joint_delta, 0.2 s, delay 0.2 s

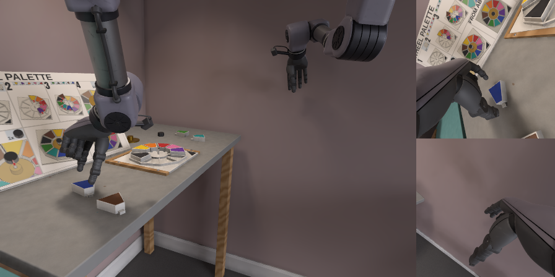R joints 4 -2 105 162 72 -171, 505 -191 241, 0 -17 -99, 98 -22 4, 96, tips 15 -12 123, 26 105 124, 5 106 125, -16 106 122, -40 102 103. L joints -55 9 82 -70 -39 113, -21 413 52, -21 22 -95, -65 -76 -3, 48, tips 15 -3 125, 24 -89 126, 5 -43 74, -11 -40 66, -27 -38 59. Torso joints 717. Base. Camera -554 112 286, 97 3 -25, 4 -100 5

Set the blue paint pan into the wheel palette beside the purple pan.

L534499434456517547485t500489500i499511500m500500500r500500500l500500500 B500500500
